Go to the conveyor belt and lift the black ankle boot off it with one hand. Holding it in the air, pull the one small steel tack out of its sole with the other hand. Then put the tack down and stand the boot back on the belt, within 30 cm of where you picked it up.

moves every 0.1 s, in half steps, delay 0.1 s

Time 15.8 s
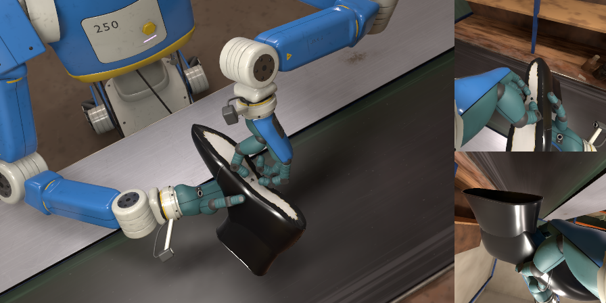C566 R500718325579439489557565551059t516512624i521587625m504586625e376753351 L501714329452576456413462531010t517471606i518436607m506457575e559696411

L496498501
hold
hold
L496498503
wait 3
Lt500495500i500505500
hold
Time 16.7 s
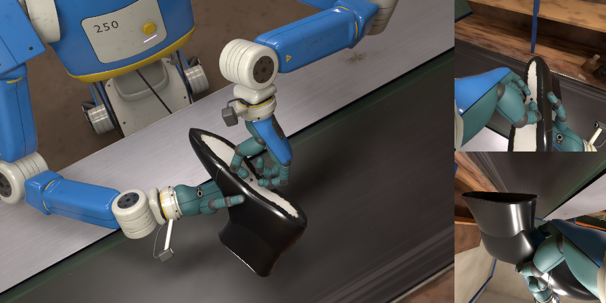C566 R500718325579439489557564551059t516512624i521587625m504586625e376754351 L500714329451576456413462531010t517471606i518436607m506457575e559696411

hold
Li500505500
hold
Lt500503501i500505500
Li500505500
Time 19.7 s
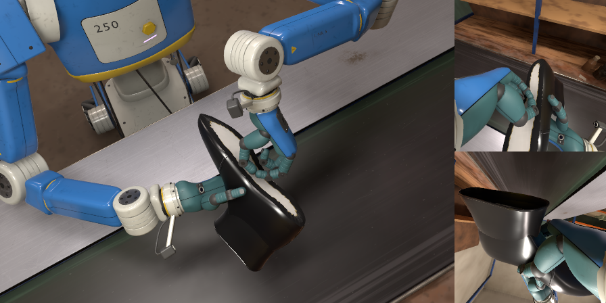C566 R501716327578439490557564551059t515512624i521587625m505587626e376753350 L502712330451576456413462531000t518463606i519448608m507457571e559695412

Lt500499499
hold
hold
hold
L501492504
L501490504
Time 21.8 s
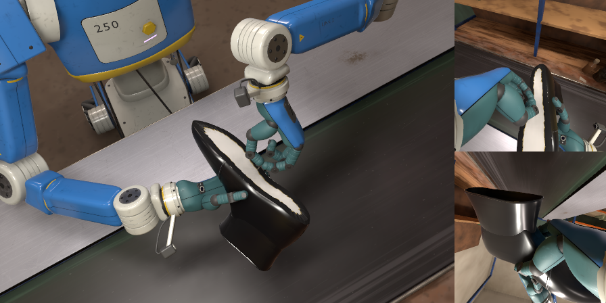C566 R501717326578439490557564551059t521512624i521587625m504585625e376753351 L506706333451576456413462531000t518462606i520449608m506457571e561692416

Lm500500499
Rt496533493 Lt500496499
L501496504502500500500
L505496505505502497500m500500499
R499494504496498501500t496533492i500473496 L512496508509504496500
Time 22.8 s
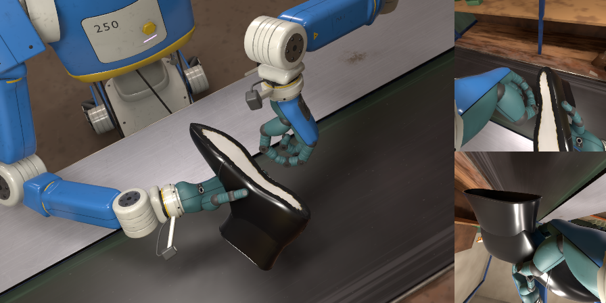C566 R501719329583444500549571550059t516512624i522587625m504587626e376750346 L513706336454584473413462530000t518461606i521450608m506457570e562686418

R503514524475476519500 L550516533526520489500e507484523
R503516524475476519500 L552526536524522487500t500499499i500502498e507496525
R500518520473478520500 L554536542522524487500i500500499
R498522521473478518500 L552546546518526488500
R498520519473476516500 L551554551514528489500
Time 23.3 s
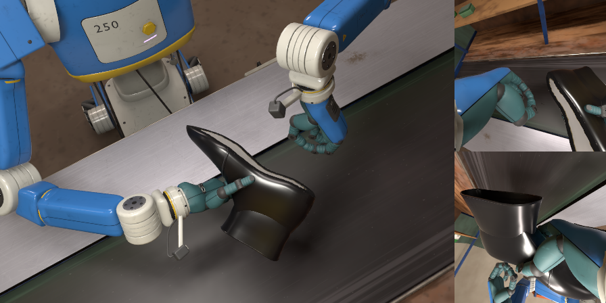C566 R502726335588461527526588540059t515512624i522587625m505587626e378741339 L527714346461592501415463539000t517461606i519449607m507457569e564684428

R496522519472476514500 L552560555512530487500
R495522515472476514500 L551560559508530490500
R495524515470476514500t501533493 L548560564506532491500
R494522511470476512500 L544556566502532491500
R492524510469478510500 L539556570501532494500
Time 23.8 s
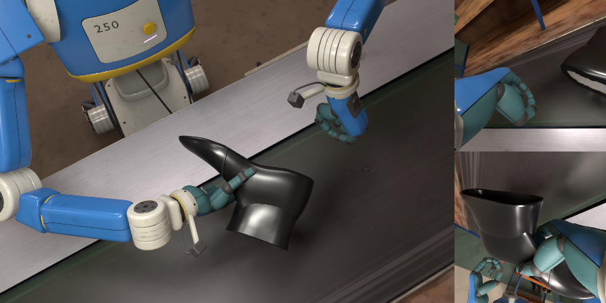C566 R502734340583482553508598521059t514513624i522587625m505587626e382734334 L541730361472594518426466558000t517461606i519449607m507457569e566684448

R491526508469478508500 L536554576499532496500
R491524506469476506500 L532554579495534497500
R491524504469476506500t503533493 L531552581493534497500
R492522502468476504500 L531552583491534498500
R492522500468476502500 L529550582492534500500
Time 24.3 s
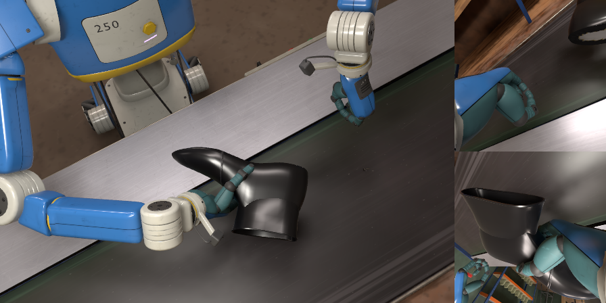C566 R499743341570504571500600495059t514513624i522587625m505587626e386729330 L551745381481596523445471578000t517461606i519449607m507457569e558668472

R493522497468478502500 L529548580492534500500
R493522495468478502500 L525548574492530500500i500502499
R494518493469478500500 L522548569492526500500
R494516493469476498500 L519546563494522499500
R496516493469476496500 L514544558496518499500
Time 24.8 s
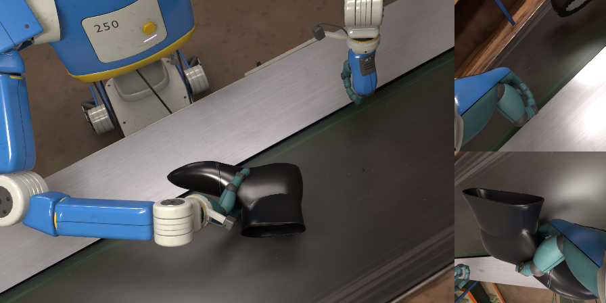C566 R498751340554526580503595468059t515513624i521587625m504587626e389725329 L558759400487597520468477592000t517461606i519449607m507457569e550655478

R496516491468476494500 L508542549498516498500
R498512488468476492500 L504540542498512498500
R498510490468478492500 L501534535498508498500
R500508490470478492500 L498530529498506500500
R500508490469478490500 L494524522498506500500
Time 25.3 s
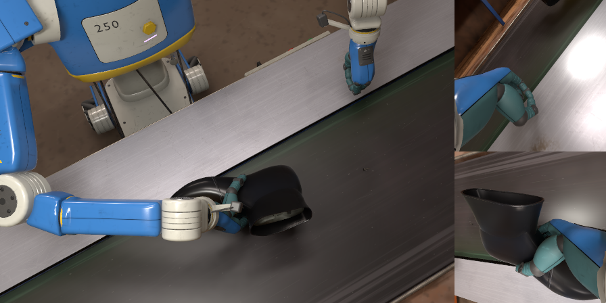C566 R497758338539545580517582445059t515513624i521587625m504587626e391723328 L561770411490598519478479595000t517461606i519449607m507457569e550655478

R500506488469476488500 L493520514
R502504489471476488500 L491514506
R502502489471478488500 L491510504
R504500491472478485500t504533493 L490506500
R502498491472478483500 L492504500
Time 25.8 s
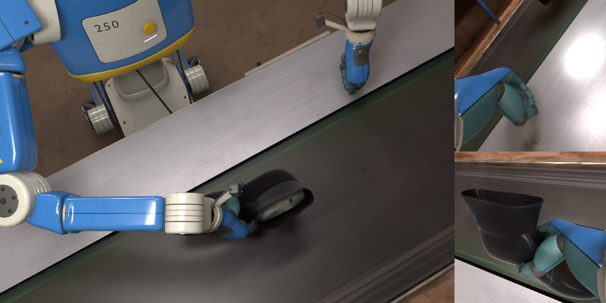C566 R498762334528562573537564432059t514512624i521587625m504587626e391722327 L559776414490598519480480596000t517461606i519449607m507457569e552658478

R504498491474476481500 L492502500
R505496493474476481500 L494500501
R505494493474478481500 Lt500499500i500500499
R505494495476478480500t505533492i499474496e490502500 Lt500504501i499493501m500500502
R504494497477476478500 Lt500509502i498487500m500501504
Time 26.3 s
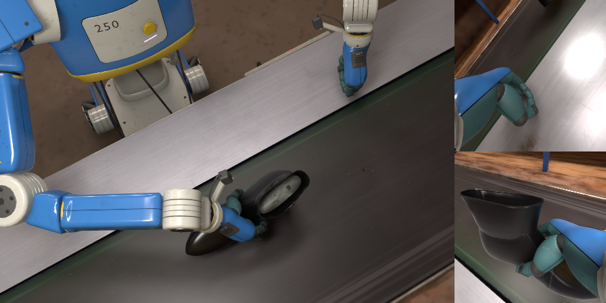C566 R500763332525573563560539430059t514512624i521586625m504587626e389724328 L559777413490598519480480596000t517461606i519449607m507457569e552659478

R504492497479476478500 Lt500510501i498487501
R504490499479478476500 Lm500500502
R506490499479478476500 L496494503m500499502
R504490501481478477500 Li500499500
R504490499483480479500t506534493
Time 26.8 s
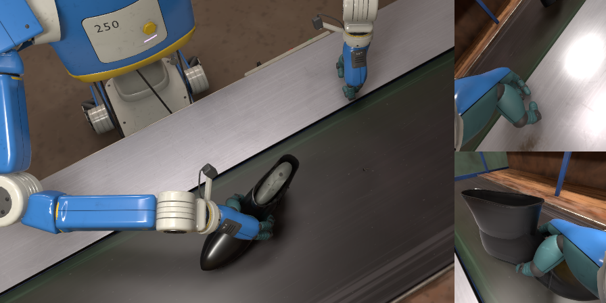C566 R502764331528579554579513440059t514512624i521586625m504586626e385727329 L559777413490598519480480596010t517471607i517435608m507457573e552659478

R502490500489486484500
R500490500494490489500
R498488500496494493500t505535492m500487498
hold
L496494501
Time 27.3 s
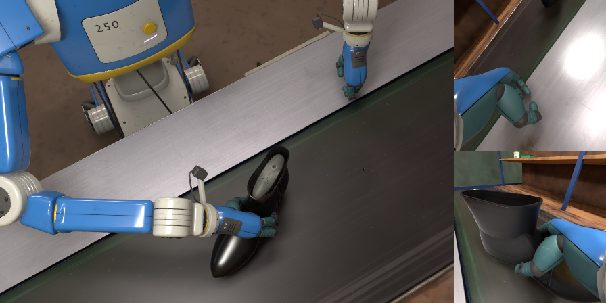C566 R503764331531580551586500448059t515511625i521585625m504585625e384729330 L559777413490598519480480596011t517471607i517435608m507457574e552659478

hold
hold
hold
Lt500499500i500502500
L498492498t500498499i500502499
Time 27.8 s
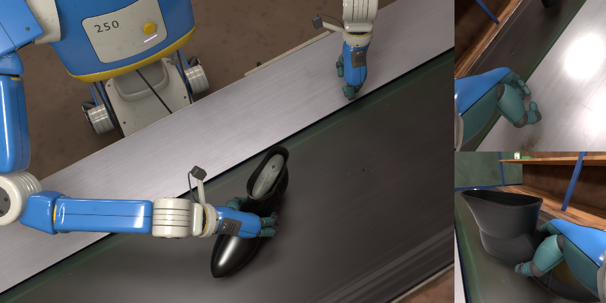C566 R503764331531580551586500448059t515511625i521585625m504585625e384729330 L558776413490598519480480596011t517471607i517435608m507457574e552659478

L499486496t501493497i501506497m500500498
L500476488t500497499i500503499m499500500
L501470477t501494498i501506498m500500498
L504470458495500497500t500503501i500499501m500500502
L507476443493500495500t500503501
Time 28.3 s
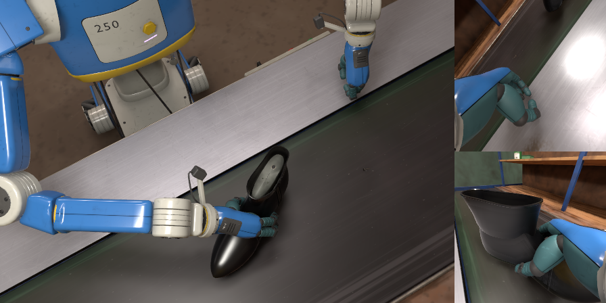C566 R503763331531580551586500448059t515511625i521585625m504585625e384729330 L559772410491598519480480596002t518465605i518441606m506457572e552658478

L509484423491500496500i499497502
L513492412489500494500
L514496401486500493500
L514498399486498493500
L513500401486498493500
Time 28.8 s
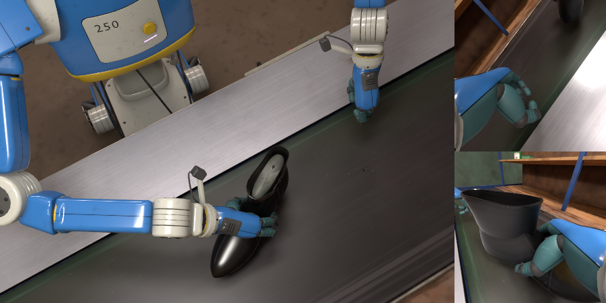C566 R503764331531580551586500448059t515511625i521585625m504585625e384729330 L563770387495599510479490597007t518469606i518438608m506457575e559673473

L511502406486500493500e528572456
L511508414489500494500
L509514425491500496500
Rt503536492i500476497 L507522445
L505524462
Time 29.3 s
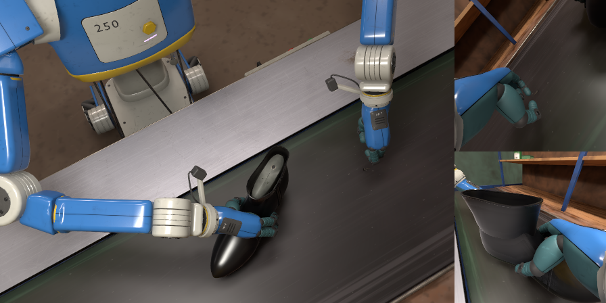C566 R503764331531580551586500448059t515511625i521585625m504585625e384729330 L567774364499600501478499598007t518469606i518438608m506457575e565690462

L501522475498500498500
L499518486
L499510496
L498504500
hold
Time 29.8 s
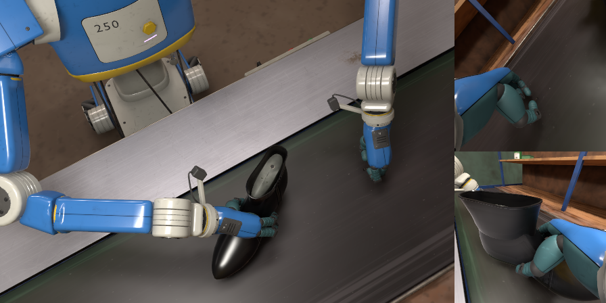C566 R503764331531580551586500448059t514511624i521585625m504585626e384729330 L568779359500600500478500598007t518469606i518438608m506457575e565695459

hold
Rt506535492
hold
hold
L496502499
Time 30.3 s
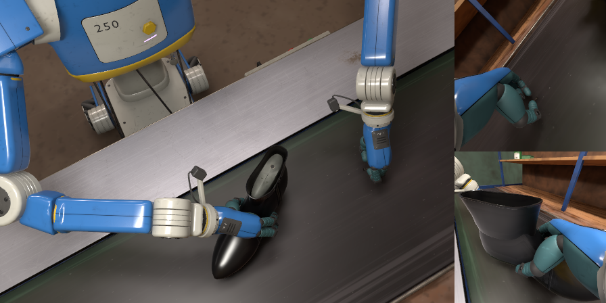C566 R503764331531580551586500448059t514511624i521585625m504585626e384729330 L568779359500600500478500598007t518469606i518438608m506457575e565695459

L493510497
L493512497
L496506499
hold
hold
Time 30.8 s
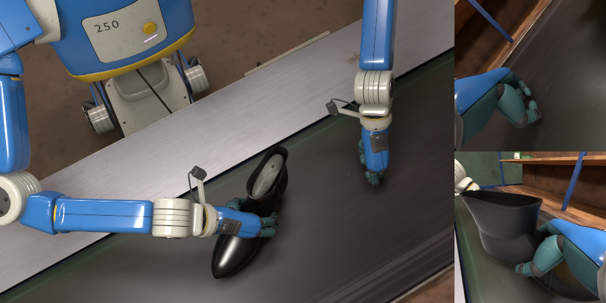C566 R503764331531580551586500448059t514511624i521585625m504585626e384729330 L567782358500600500478500598007t518469606i518438608m506457575e565698458

hold
hold
L496498503
hold
L496498501
Lt500495500i501505500
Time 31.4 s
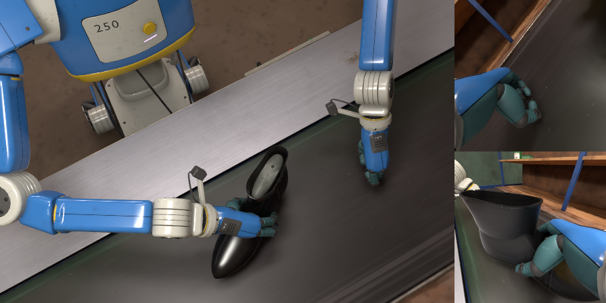C566 R503764331531580551586500448059t514511624i521585625m504585626e384729330 L567783359500600500478500598007t518469606i518438608m506457575e565698458

hold
L498496502i501505500
Li501505500
Lt500499500i500505500
Lt500503500i500505499
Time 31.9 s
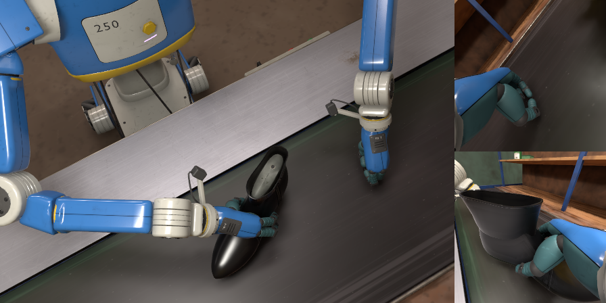C566 R503764331531580551586500448059t514511624i521585625m504585626e384729330 L567783358500600500478500598000t518464606i519445608m506457575e565698458

Lt500500499i500502499m500500499
Lt500497499i501503498m500500497
Rt506536492 L496498503t500496500i500502500m499500500
Lt500499501i500499501m500500501
Lt500499499i500501499m500500501
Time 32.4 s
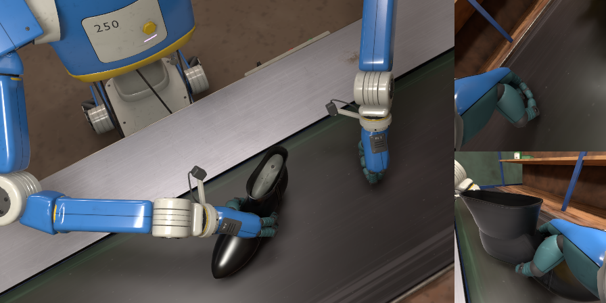C566 R503764331531580551586500448059t515511625i521585625m504585626e384729330 L567783359500600500478500598000t518463606i519448608m506457573e565698458

L498498500t500498498i500503498m500500497
Lt500499499i500502499
L498498502m500500497
Lm500500497
hold
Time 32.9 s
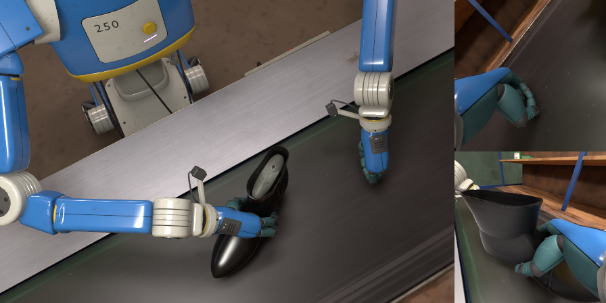C566 R503764331531580551586500448059t515511625i521585625m504585626e384729330 L567783358500600500478500598000t518462605i519450606m506457570e565699458

Lt500499500i500501500m500499498
hold
hold
Lt500498500i500502500m500500499
Lm500500498
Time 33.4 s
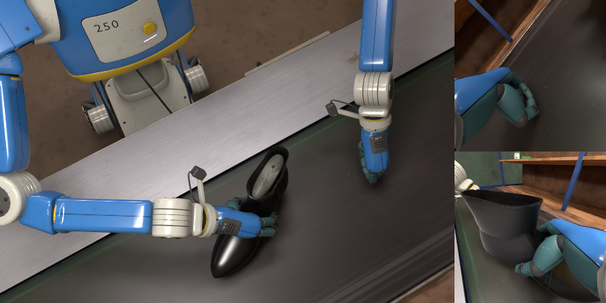C566 R503764331531580551586500448059t515511625i521585625m504585626e384729330 L567783358500600500478500598000t518462605i519450607m506456568e565699458

Lt500497499i500503499
Lm500500498
hold
L496492503
L496486503m500500499
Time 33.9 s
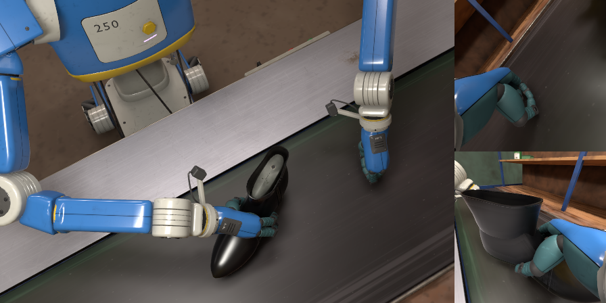C566 R503764331531580551586500448059t515511625i521585625m504585626e384729330 L567783358500600500478500598000t517461605i519450607m506456565e565698458

L498478500
L498474500t500499500i500502499m500500501
L498474500m500500502
L496476503
L496476501t501498500m500500502
